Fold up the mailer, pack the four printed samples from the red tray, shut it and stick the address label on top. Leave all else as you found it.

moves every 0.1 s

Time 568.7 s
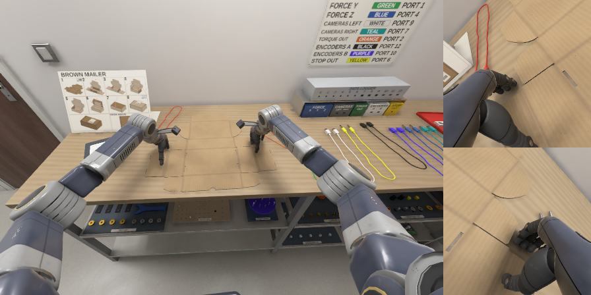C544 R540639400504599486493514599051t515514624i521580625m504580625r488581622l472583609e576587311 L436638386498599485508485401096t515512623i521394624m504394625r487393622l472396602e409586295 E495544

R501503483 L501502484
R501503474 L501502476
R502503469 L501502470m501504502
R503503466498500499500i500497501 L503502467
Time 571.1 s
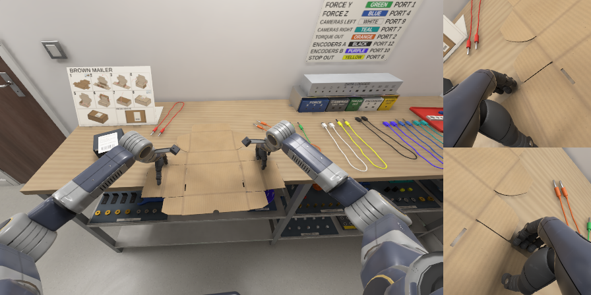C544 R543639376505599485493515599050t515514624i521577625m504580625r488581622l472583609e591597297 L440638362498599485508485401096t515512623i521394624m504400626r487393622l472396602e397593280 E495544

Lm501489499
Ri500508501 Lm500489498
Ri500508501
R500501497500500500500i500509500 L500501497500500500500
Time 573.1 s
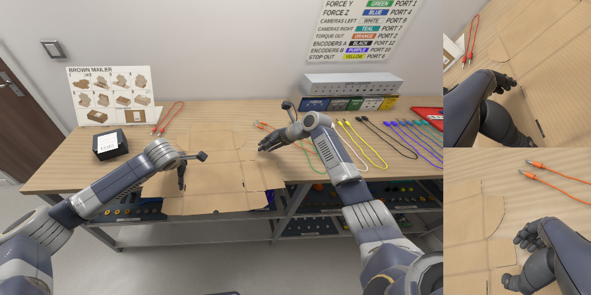C544 R542624385423562488525548584052t515514624i521581626m504581626r488581622l472583609e589603293 L464632352499600494508494400096t515512623i521394624m504393625r487393622l472396602e403595284 E495544

R501495507495514519500 L519500493502500500500
R500496507495514519500 L520500493503500500500
R500496506494514519500 L520501493e509500507
R500496506494514519500 L519501493502500499500
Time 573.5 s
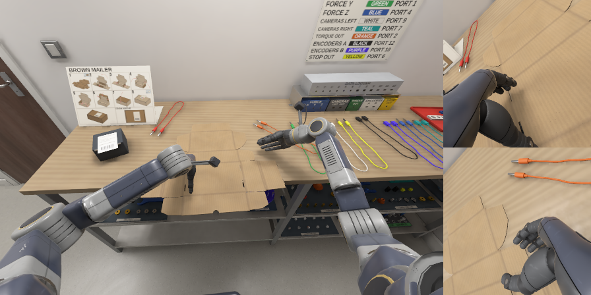C544 R542622389407537503527562574052t515514624i521581626m504581626r488581622l472583609e586607291 L473632350499600497508497400096t515512623i521394624m504393625r487393622l472396602e407596287 E495544

R499496506495514519500 L519500493503500499500
R498496506495515519500 L520500492
R498495506495515519500e493511492 L520500492502501500500
R499496504496511516500e495508493 L516500494502500500500
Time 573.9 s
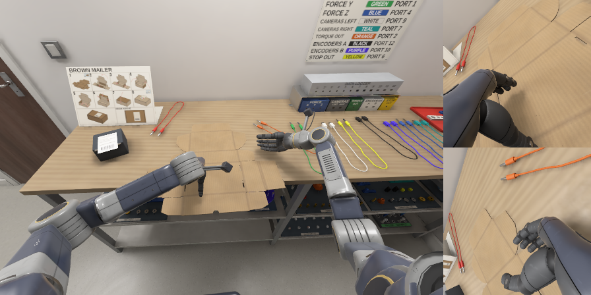C544 R541619393403509522521575563052t515514624i521581626m504581626r488581622l472583609e583612287 L482633347500600501507501400096t515512623i521394624m504393625r487393622l472396602e412598290 E495544

R500498501498506508500
L501500499
R499499499500500500500 L499500499
hold
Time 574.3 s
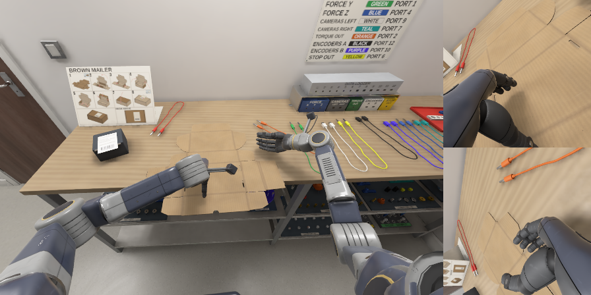C544 R542618394404502527519578560052t515514624i521581626m504581626r488581622l472583609e582614286 L484633347500600501508501400096t515512623i521394624m504393625r487393622l472396602e414598291 E495544

hold
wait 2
R499499498 L499499498
hold
R499499498 L499499498
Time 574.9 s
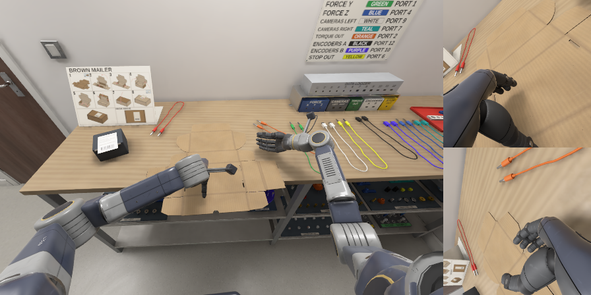C544 R541618394404502527519578560052t515514624i521581626m504581626r488581622l472583609e582614286 L484633346500600501508501400096t515512623i521394624m504393625r487393622l472396602e414598290 E495544

hold
hold
R499505505 L500509500
R498510512 L500517501501500500500
R498510513 L500518501502500500500e499506495
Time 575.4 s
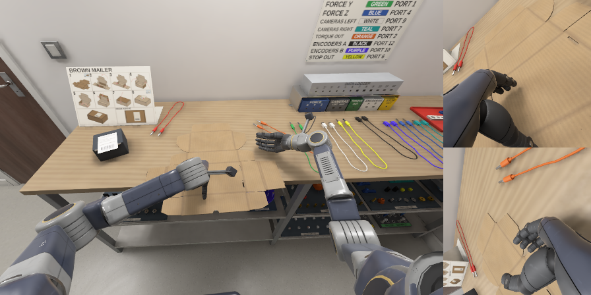C544 R541621396404502527519578560052t515514624i521581626m504581626r488581622l472583609e581613288 L484637347500600502508502400096t515512623i521394624m504393625r487393622l472396602e414600289 E495544

R498507510 L500515500504500500500e498505495
R499504505 L500509498508500501500
R500500501501500500500 L500503496511500501500
L500503495512500501500
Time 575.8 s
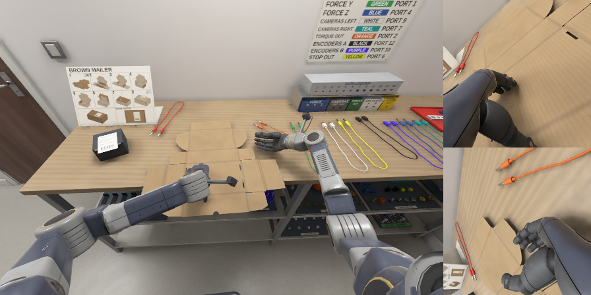C544 R541623399404502527518578560052t515514624i521581626m504581626r488581622l472583609e580611290 L484640347499599510508510401096t515513623i521394624m504393625r487393622l472396602e413602286 E495544

L500503496513500501500
L500502496513500501500
L499502496512500501500
L499502496512500501500m500501500e497504493
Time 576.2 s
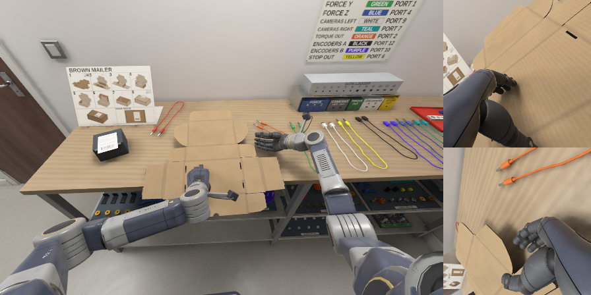C544 R541623400404502527518577561052t515514624i521581626m504581626r488581622l472583609e580611291 L484641346497595531507531405096t515513623i521394624m504393625r487393622l472396602e412606282 E495544

R497499499 L500502496512500501500t500499500
R488499502 L500501497508500500500
R478500505
R474500506
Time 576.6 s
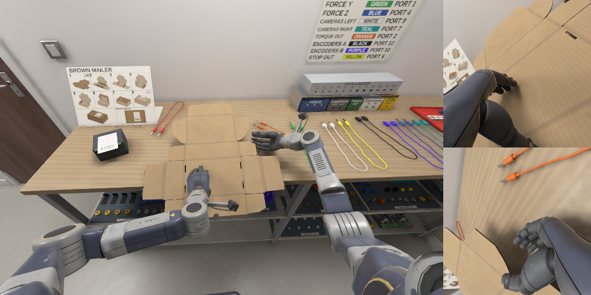C544 R536623401404502526518577561052t515514624i521581626m504581626r488581622l472583609e578611292 L484642346497591542507542409096t515512623i521394624m504394625r487393622l472396602e411607280 E495544

R473499506
R474499506 Lt501500500
R474500506
R474499506
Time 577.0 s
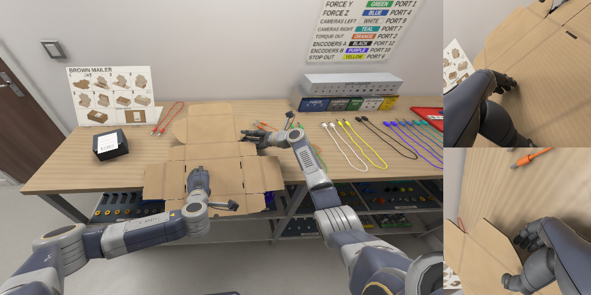C544 R525624404404502526518577561052t515514624i521581626m504581626r488581622l472583609e574610295 L484642346497591541507541409096t515512623i521394624m504394625r487393622l472396602e411607280 E495544

R476499505
R485499502 Lt500499500
R495499500 Lt501498500
Lt501496501
